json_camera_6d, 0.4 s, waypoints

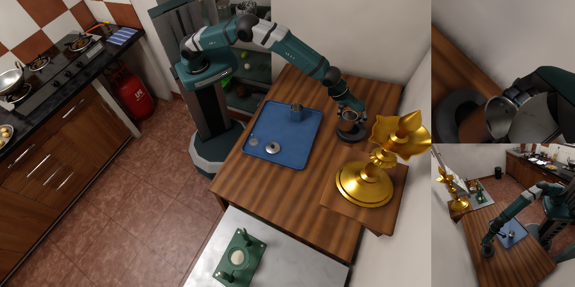R 569 -110 976, 20 55 81, 85 32 -42, 53, tips 15 13 124, 21 81 126, 4 80 125. Base. Camera 963, -20 -55 -81
{"arm": {"position": [0.569, -0.110, 0.976], "rotation": [0.496, -0.771, 0.399, 0.846, 0.325, -0.423], "gripper": 0.053, "thumb": [0.015, 0.013, 0.124], "index": [0.021, 0.081, 0.126], "middle": [0.004, 0.080, 0.125]}, "base": [0.000, 0.000, 0.000]}

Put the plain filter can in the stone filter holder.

{"arm": {"position": [0.604, -0.110, 0.971], "rotation": [0.493, -0.772, 0.401, 0.845, 0.317, -0.430], "gripper": 0.038, "thumb": [0.015, 0.023, 0.123], "index": [0.021, 0.074, 0.125], "middle": [0.004, 0.076, 0.124]}, "base": [0.000, 0.000, 0.000]}
